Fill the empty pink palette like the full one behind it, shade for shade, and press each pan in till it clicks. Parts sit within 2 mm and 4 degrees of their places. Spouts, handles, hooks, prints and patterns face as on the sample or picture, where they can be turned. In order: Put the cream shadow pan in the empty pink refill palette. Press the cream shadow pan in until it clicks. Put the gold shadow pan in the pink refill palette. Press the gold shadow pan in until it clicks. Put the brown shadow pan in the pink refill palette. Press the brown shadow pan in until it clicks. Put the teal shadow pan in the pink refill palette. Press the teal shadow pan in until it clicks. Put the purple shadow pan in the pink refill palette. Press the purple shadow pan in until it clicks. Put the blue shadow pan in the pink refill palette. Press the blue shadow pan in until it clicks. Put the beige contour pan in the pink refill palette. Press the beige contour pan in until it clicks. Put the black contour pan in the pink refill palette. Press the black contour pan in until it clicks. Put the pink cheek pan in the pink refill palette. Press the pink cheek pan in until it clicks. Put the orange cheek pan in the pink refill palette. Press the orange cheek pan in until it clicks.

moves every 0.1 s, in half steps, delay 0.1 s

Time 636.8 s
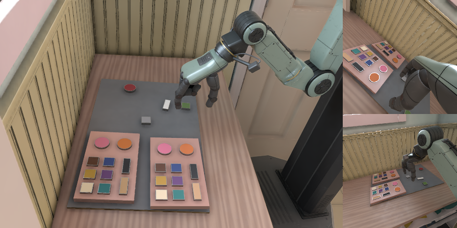C541 R530645425500600500402500479049t519509648i519603650m508552589r486549580e628635455

R498498506
hold
hold
hold
hold
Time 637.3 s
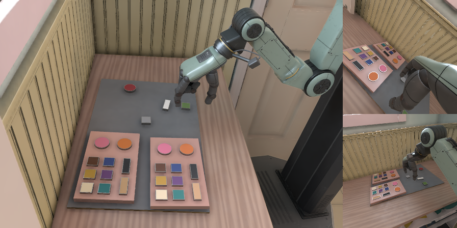C541 R530644426499600500403499476049t519509648i519603650m508552589r486549580e628635456

hold
hold
hold
hold
hold
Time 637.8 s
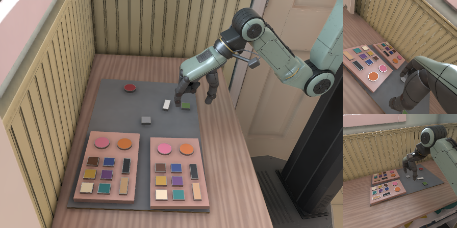C541 R530644426499600500403499476049t519509648i519603650m508552589r486549580e628635456

done
